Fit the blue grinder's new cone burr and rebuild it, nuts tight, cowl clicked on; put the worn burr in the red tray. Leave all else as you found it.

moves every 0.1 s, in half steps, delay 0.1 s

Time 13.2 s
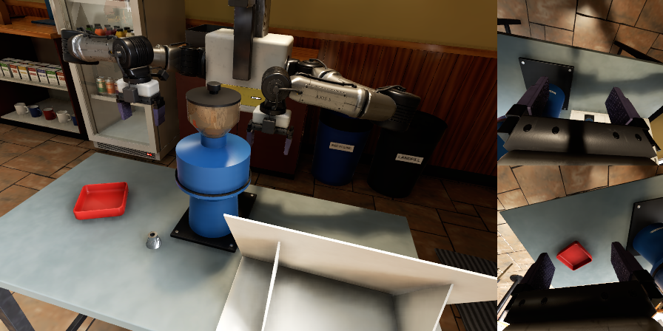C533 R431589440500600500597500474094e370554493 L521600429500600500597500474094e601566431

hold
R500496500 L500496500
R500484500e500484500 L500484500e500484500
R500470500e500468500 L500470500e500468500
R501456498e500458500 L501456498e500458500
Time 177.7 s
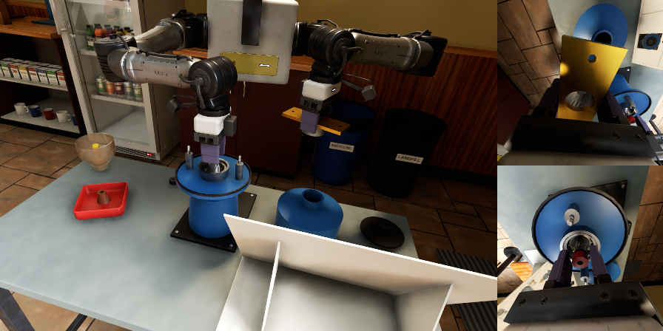C533 R485588393500600500502500600031e421548442 L545573411500600500439500421058e616535450

R500500500500388500500
R501498498499388502500
R501500498500388500500
R500500500500388500500
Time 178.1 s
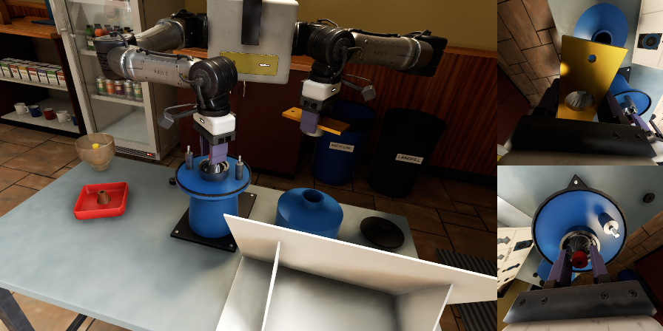C533 R485588393500600500427500569031e421547442 L545573411500600500439500421058e616535450

R500500500500388500500e497492501
R500498500500388500500
R501498498500390500500
R500500500500392500482
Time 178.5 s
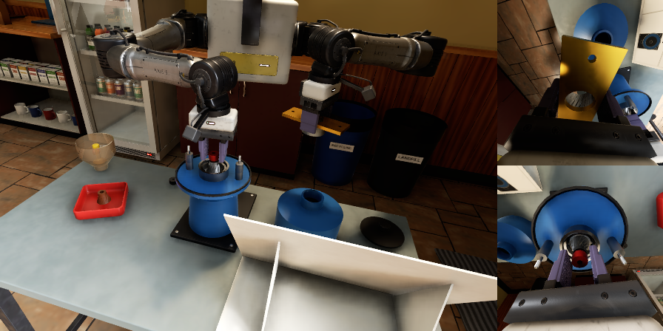C533 R485588393500600500400500492031e421546442 L545573411500600500439500421058e616535450

R500500500500406500500e497492501
R500500500500428500500
R501498498500460500500
R501498498
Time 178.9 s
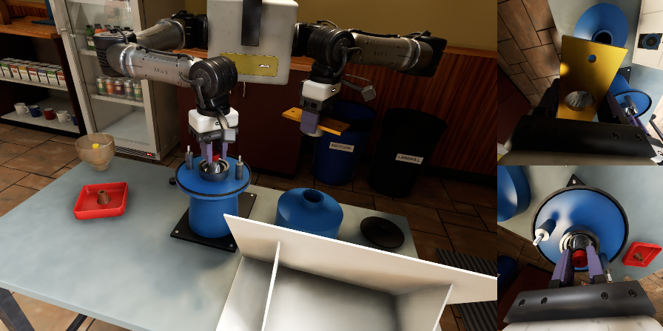C533 R485588393500600500418500443023e421545442 L545573411500600500439500421058e616535450

hold
hold
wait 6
R501496498501526498500
R501496498501558498500
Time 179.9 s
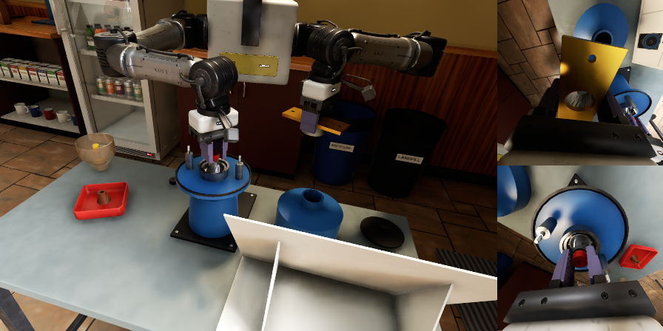C533 R485588393500600500417500444023e421545442 L545573411500600500439500421058e616535450

R501498498498584499500
R502498497498602499500
R501498498500610500500e499500502
R499498497500612500500
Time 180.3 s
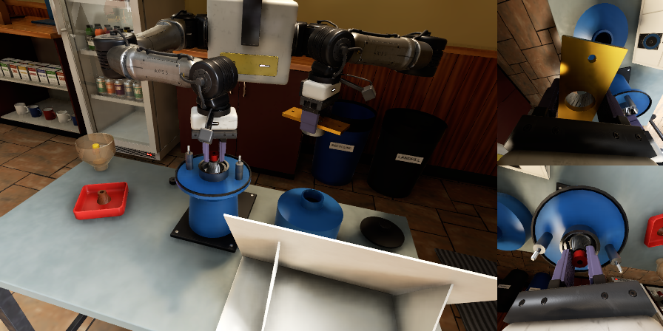C533 R485588393500600500400500507023e421546442 L545573411500600500439500421058e616535450

R499498497498612499500
R499498497498612499500e501500498
R499498497500612500500
R499498497500612500500
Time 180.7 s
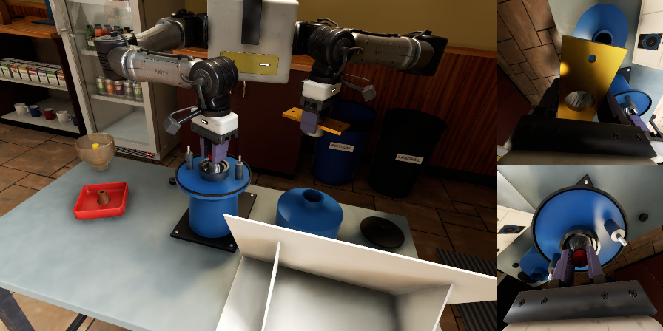C533 R486588393500600500438500578023e421546442 L545573411500600500439500421058e616535450

R499498497498612499500
R498498499500612500500e500502500
R498498499500612500500
R498498499500612500500
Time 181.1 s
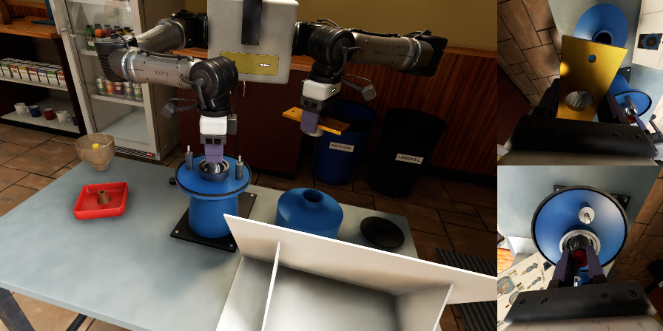C533 R486588393500600500516500599023e421548442 L545573411500600500439500421058e616534450

R498498499500612500500e500504500
R498498499499612502500
R500498500500612500500
R500498500500612500500e500502500
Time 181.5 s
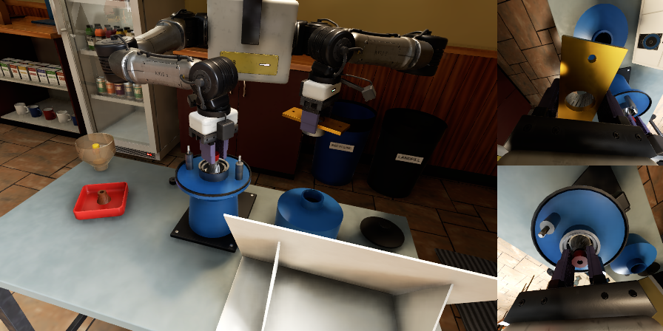C533 R486588392500600500584500554023e421549442 L545573411500600500439500421058e616534450

R499498502500610500500
R499498502500610500500
R500498500502612501500
R502498501502612501500e503500499
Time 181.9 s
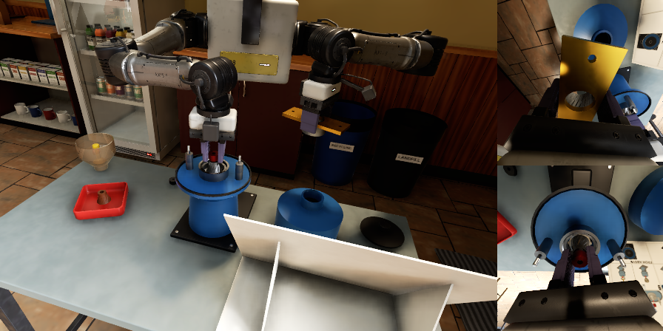C533 R485588392500600500597500475023e421551442 L545573411500600500439500421058e616534450

R502498501500612500500
R502498501500612500500
R502498501502612501500
R502498501500608500510
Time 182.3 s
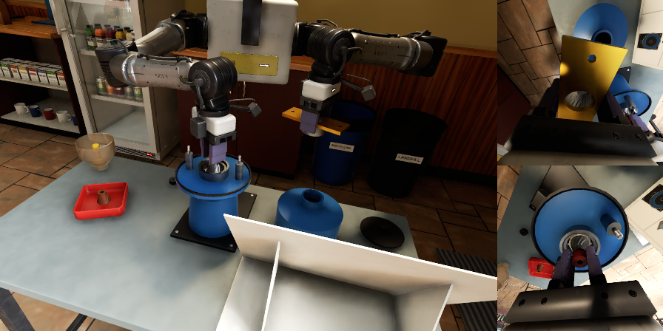C533 R485588393500600500546500411023e421552443 L545573411500600500439500421058e616535450

R503498499500592500509e503500499
R503498499503572499500
R503498499501540498500
R501498498500510500500
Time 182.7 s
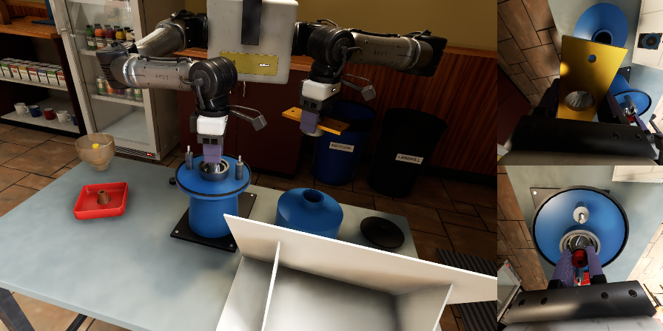C533 R485588393500600500486500401032e422553443 L545573411500600500439500421058e616535450

R498500499500474500500
R498500499500444500500
R500500500500416500500
R500500500500398500500
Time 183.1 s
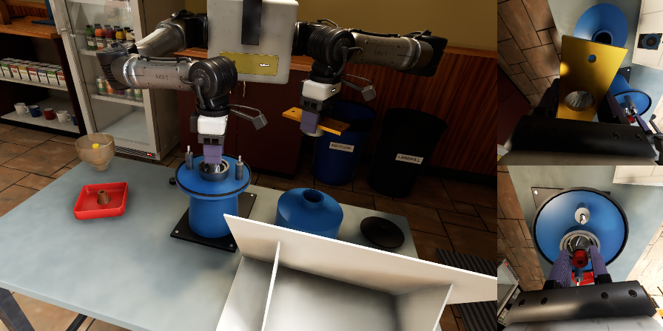C533 R485588393500600500512500401032e422552443 L545573411500600500439500421058e616535450

R500500500500390500500e498488499
R500500500500388500500
R501498498500388500500
R501500498500390500500
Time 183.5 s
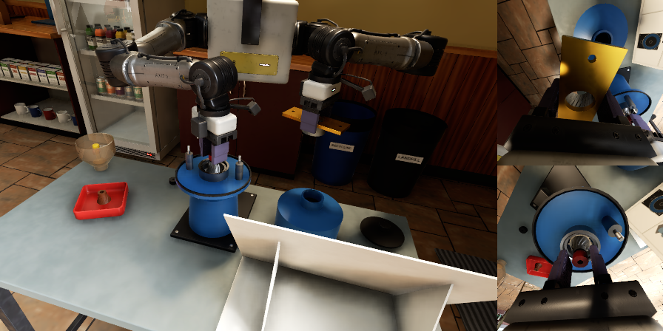C533 R485588393500600500580500441032e421550442 L545573411500600500439500421058e616535450

R500500500500388500500e498488499
R500500500500388500500
R498498499500388500500
R501500498500390500500
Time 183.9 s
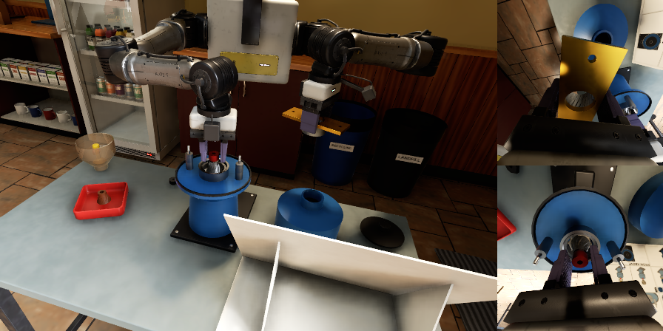C533 R485588393500600500598500520032e421549442 L545573411500600500439500421058e616535450

R501500498500388500500
R500500500500388500500e497492501
R500500500500388500500
R500500500500388500500
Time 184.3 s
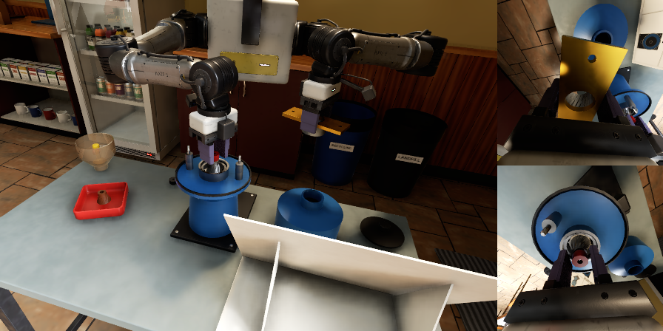C533 R485588393500600500551500586032e421548442 L545573411500600500439500421058e616534450

R500500500500388500500e497494501
R500500500500390500500
R501498498500388500500
R501500498500388500500
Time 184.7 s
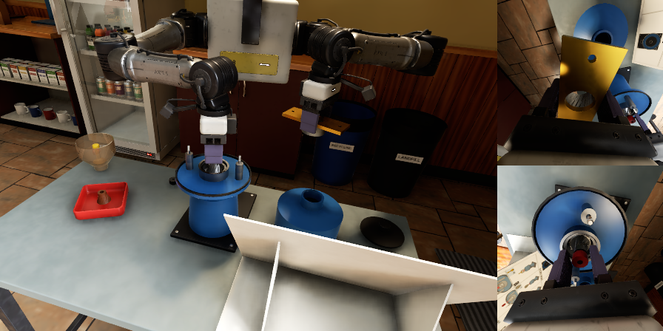C533 R485588393500600500471500596032e421547442 L545573411500600500439500421058e616534450

R500500500500388500500e497494501
R500500500500388500500
R500498500500388500500
R501498498500390500500e500494500
